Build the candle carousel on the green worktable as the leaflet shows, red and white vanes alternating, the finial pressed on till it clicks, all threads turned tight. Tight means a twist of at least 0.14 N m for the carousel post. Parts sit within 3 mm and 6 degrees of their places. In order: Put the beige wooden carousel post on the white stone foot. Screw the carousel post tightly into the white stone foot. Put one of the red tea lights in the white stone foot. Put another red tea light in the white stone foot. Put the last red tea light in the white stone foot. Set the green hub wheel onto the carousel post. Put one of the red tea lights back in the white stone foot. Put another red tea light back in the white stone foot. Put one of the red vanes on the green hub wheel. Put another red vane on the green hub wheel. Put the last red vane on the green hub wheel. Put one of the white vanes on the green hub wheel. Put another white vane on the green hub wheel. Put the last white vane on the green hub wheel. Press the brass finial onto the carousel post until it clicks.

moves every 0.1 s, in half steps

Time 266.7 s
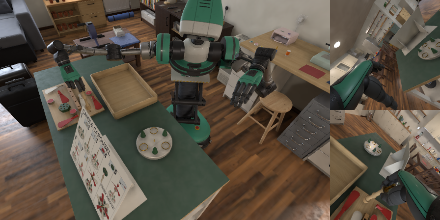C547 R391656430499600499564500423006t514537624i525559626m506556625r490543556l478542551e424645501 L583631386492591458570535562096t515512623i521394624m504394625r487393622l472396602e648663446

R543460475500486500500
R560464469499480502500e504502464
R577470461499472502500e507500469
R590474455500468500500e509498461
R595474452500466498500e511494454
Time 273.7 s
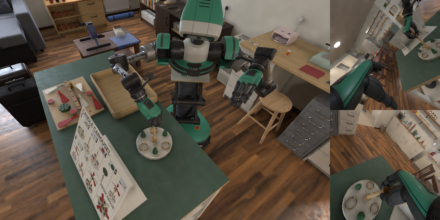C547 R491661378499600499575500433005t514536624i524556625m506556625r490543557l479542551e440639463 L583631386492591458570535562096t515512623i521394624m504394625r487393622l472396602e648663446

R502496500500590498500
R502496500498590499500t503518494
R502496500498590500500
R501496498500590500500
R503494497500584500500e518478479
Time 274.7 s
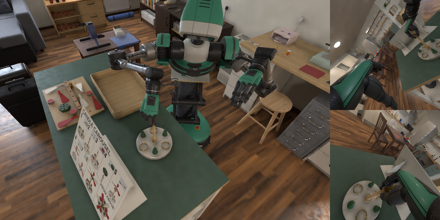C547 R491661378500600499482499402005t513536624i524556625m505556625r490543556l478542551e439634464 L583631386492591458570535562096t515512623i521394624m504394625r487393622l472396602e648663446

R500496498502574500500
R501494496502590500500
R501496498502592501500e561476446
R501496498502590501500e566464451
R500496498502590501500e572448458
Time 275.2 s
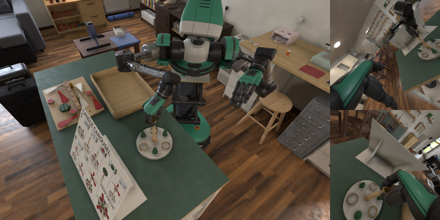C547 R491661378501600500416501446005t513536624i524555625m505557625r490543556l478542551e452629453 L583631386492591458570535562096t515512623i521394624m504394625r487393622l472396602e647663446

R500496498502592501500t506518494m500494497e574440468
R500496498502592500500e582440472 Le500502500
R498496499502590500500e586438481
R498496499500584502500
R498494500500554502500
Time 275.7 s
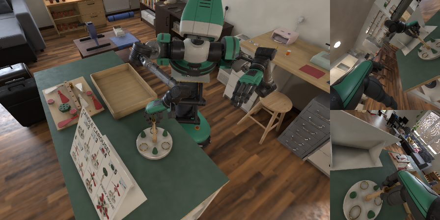C547 R492662378501600500402500522004t514537624i524556625m505557625r490543556l478542551e473614446 L583631386492591458570535562096t515512623i521394624m504394625r487393622l472396602e647663446

R498494500500520500500
hold
hold
R498494500t504513496i498494498m500495498
Rt501504499i499498499m500498499
Rt500499500i500501500m500501500
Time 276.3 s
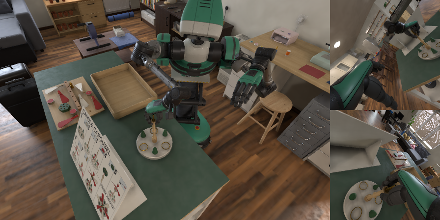C547 R491662378501600500403501526006t513535625i524556625m505557625r490543556l478542551e476613446 L583631386492591458570535562096t515512623i521394624m504394625r487393622l472396602e647663446

Rt500499500
Rt501499500i500502500m500502500
Rt501499500i500503500m500503500
Rt501496499i500506500m500506500r500499501l500499501
Rt501495499i500506500r500498504l500498504
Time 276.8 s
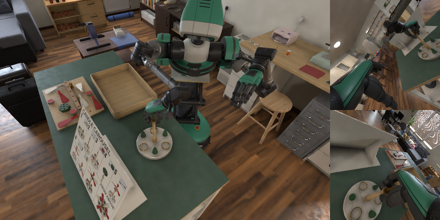C547 R491661378501600500403501526016t514531625i524561625m505563625r490542557l478541552e476613446 L583631386492591458570535562096t515512623i521394624m504394625r487393622l472396602e647663446

Rm501503500r500499504l500499503
Rt501499500l501499505
R500500500500494500500r500498503e501488506
R500500500500460500500r500498504l501499504e483466523
R500498502502422500500l500500502
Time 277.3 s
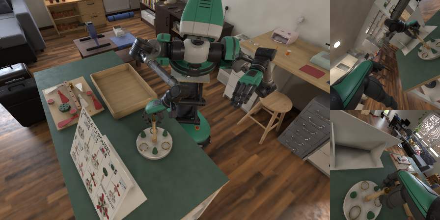C547 R491661377501600501400501505020t515529624i524564625m506564625r490539564l479539558e474610448 L583631385492591459570535562096t515512623i521394624m504394625r487393622l472396602e647663446

R499496504502404500500r500500502l500500502e427474549
R499500504500400500500
R499500502500402500500r500501501
R500500500502402500500r500501501
R500498500500402500500
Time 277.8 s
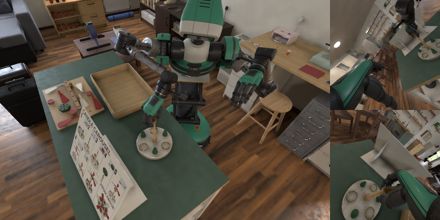C547 R491661378500600502437501423020t515529624i524564625m506564625r490540566l479539560e454609461 L583631386491591458570535562096t515512623i521394624m504394625r487393622l472396602e647663446

R500498502500400500500
R499498502500400500500e440534548
R498500500500402498500
R500500498501402498500
R498500499501402498500
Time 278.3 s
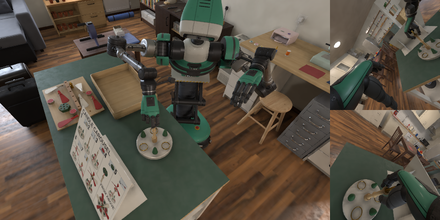C547 R491661378499600500525501403020t515529624i524564625m506564625r490540566l479539560e439619471 L583631386492591458570535562096t515512623i521394624m504394625r487393622l472396602e647663446

R498498499501402498500
R500500498501402498500e505524480
R501500498501400498500
R501498498501400498500
R500500500504400499500
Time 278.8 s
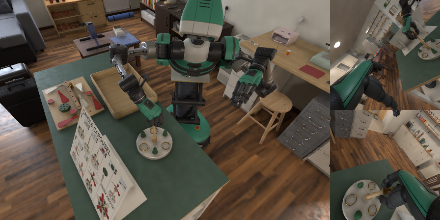C547 R491660378499600499592500462020t515529624i524564625m506564625r490540566l479539560e442626464 L583631386492591458570535562096t515512623i521394624m504394625r487393622l472396602e647663446

R502502500502406500500
R502500501501442498500e544502454
R502500501501480498500
hold
hold
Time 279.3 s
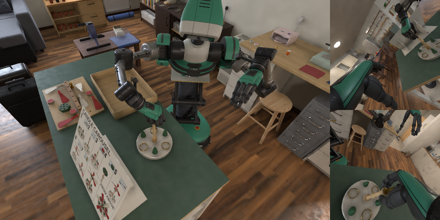C547 R491661378501600498600499496020t515529624i524564625m506564625r490540566l479539560e450627455 L583631386492591458570535562096t515512623i521394624m504394625r487393622l472396602e647663446

hold
R500500500
R500500500
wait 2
R500500500t500505500i500496500m500495500
hold
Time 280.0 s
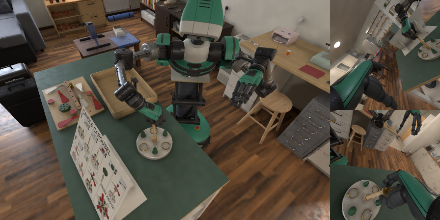C547 R491661378501600499600499496018t515530624i524563625m506563625r490540566l479539560e450627455 L583631386492591458570535562096t515512623i521394624m504394625r487393622l472396602e647663446

Rt500505500i500495500m500495500
Rt500499500i500495500m500495500
Ri500495500m500495500
Ri500495500m500495500
Ri500495500m500495500
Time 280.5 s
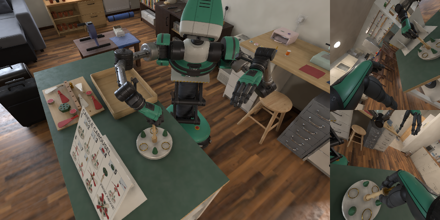C547 R491661378501600499600499496010t515530625i524556626m506555625r490540566l479539560e450627455 L583631386492591458570535562096t515512623i521394624m504394625r487393622l472396602e647663446

Ri500494500m500496500
Rt501508498i499498499m500498499l500500499
Rt501516496i498496497m499496497r500500497l500500497
Rt502520494i497493496m499494496l501500497
Rt502517494r500500497
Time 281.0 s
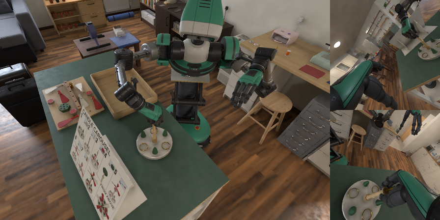C547 R491661378501600499600499496005t515534624i524555626m506553625r490540563l479539557e450628455 L583631386492591458570535562096t515512623i521394624m504394625r487393622l472396602e647663446

R500498500500522502500t502516495i498490496m500493496r500500497l501501498
R500498500500564502500i498489496l500500498
R499498502498592500500r500500497l500500498e440486566
R497498503498602500500r500500497l500500498
R499498502498602500500
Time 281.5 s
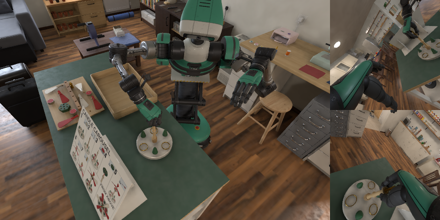C547 R491661378499600500580500440004t515535624i525555626m506553625r491540559l479540554e440625466 L583631386492590458570535562096t515512623i521394624m504394625r487393622l472396602e648662446

R499498502498600499500r499501498l500501498e481474540
R499498502498598500500
R500498502500600500500
R500498502500602502500r500501499l500501499e526454490
R500498502499604502500
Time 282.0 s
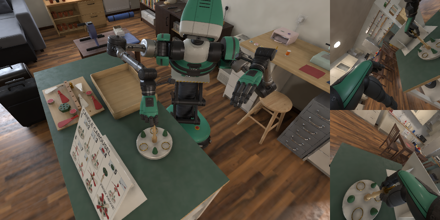C547 R491661378501600501500501400004t515535624i525555626m506553625r490541557l478541552e440617471 L583631386492591458570535562096t515512623i521394624m504394625r487393622l472396602e647663446

R500496500499604502500e556454460
R500496500500604502500i496489495r500501499
R500496498500604502500e579464446
R500496500500604502500
R500496500500604502500e587486444
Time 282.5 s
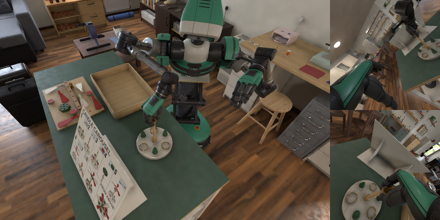C547 R491662378501600501418501443005t515534624i524555625m506552624r490542556l478542551e457607459 L583631386492591458570535562096t515512623i521394624m504394625r487393622l472396602e647663446

R500496498502604501500
R502496500502584501500t501509498i499494498m500496499
R502496500500544502500t500501500i500499500m500499500
Rt500499500i500501500m500501500
Rt501499500i499502500m500502500
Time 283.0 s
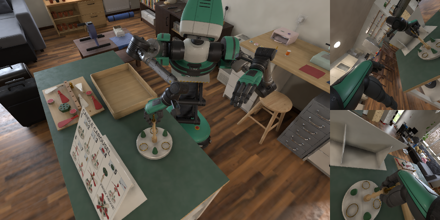C547 R491662378501600501400501498008t514532625i524556626m506553625r490542556l478542551e471609450 L583631386492591458570535562096t515512623i521394624m504394625r487393622l472396602e647663446

Rt501499499m500502499
Rt501498499i500503499m500503499
Rt501495500i500507500m500509500r500498502l500499502
Rm500511500r500498506l500499503
Rt500499500i500504500m500507500
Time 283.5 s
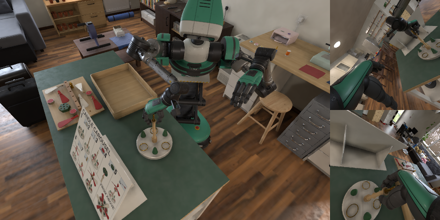C547 R491661378501600501400501498021t515527624i523563626m506563625r490540559l478541553e471609450 L583631386492591458570535562096t515512623i521394624m504394625r487393622l472396602e647663446

Rt500502500m500502500l501498503
R500500500500480500500m500499501r500500502l501498503
R500500500502440500500r500500502l501499503e456486531
R499498502502410500500r500500502
R497498503500400500500r500500502l500500502
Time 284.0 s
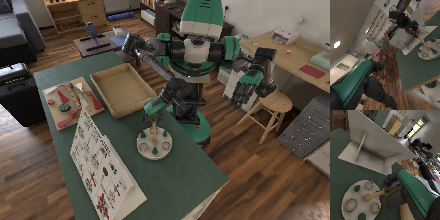C547 R491662378500600502408501460020t515529624i523564625m506564626r490540564l479539558e463607455 L583631385491591458570535562096t515512623i521394624m504394625r487393622l472396602e647663446

R499498502500398498500r500500502e417510557
R500500500500398498500
R500498500500398500500l500500501
R499500502500398500500e437540546
R499500502501398498500
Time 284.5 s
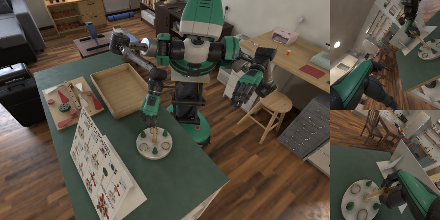C547 R491661378499600501481501402020t515529624i523564625m506564626r490540566l478539559e443614469 L583631386492591458570535562096t515512623i521394624m504394625r487393622l472396602e647663446

R500498500501398498500
R500500498501398498500
R500500498501400498500e492532494
R500500498501400496500
R500498500501400496500
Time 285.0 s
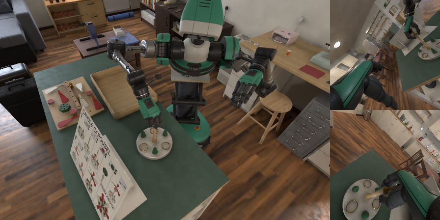C547 R491661378499600500568501427020t515529624i523564625m506564626r490540566l478539560e439623469 L583631386492591458570535562096t515512623i521394624m504394625r487393622l472396602e648662446

R500502500501398498500
R502500500501398498500e554512435
R504500499501412498500
R502500501501452498500
hold
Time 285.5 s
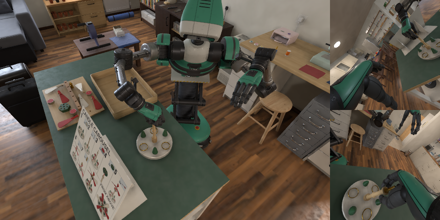C547 R491661378501600499600499496020t515529624i523564625m506564626r490540566l478539560e450627455 L583631385492591458570535562096t515512623i521394624m504394625r487393622l472396602e647663446

hold
R500498502
hold
hold
R502500500
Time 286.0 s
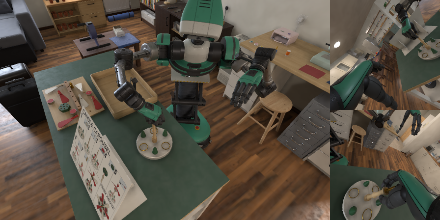C547 R491661378501600499600499496020t515529624i523564625m506564626r490540566l478539560e450627455 L583631386492591458570535562096t515512623i521394624m504394625r487393622l472396602e647663446

hold
R500498500
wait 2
Rt500501500i500499500m500498500
Rt500504500i500496500m500494500
Rt500504500
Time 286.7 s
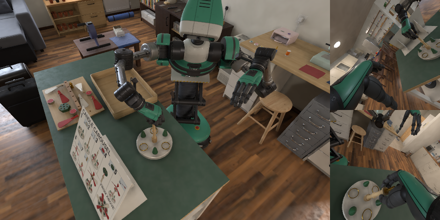C547 R491661378501600499600499496015t515531624i523562625m506561626r490540566l478539560e450627455 L583631386492591458570535562096t515512623i521394624m504394625r487393622l472396602e647663446

Rt500504500i500496500m500494499
Rt500499500i500496500m500494499
Ri500496500m500495500
Ri500495500m500498500
Ri500495500m500501500
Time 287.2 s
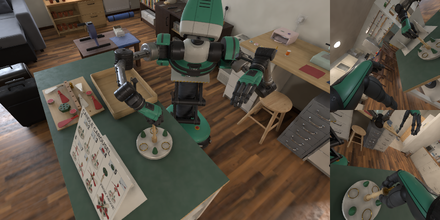C547 R491661378501600499600499496010t515531624i524556626m506555625r490540566l478539560e450627455 L583631386492591458570535562096t515512623i521394624m504394625r487393622l472396602e647663446

Rt500502500i500499500m500499500
Rt500509498i499497498m500496498r500500499l500501499
R498500500500502500500t501511498i499496498m500494498r500500497l501500497
R498500500500534502500t501511497i499495498m500494497l501501497
R498500500500576502500t501510497i499494498r500500497e446488556
R499498502498598500500t501512496i498493497m499494497r500500497l501501498
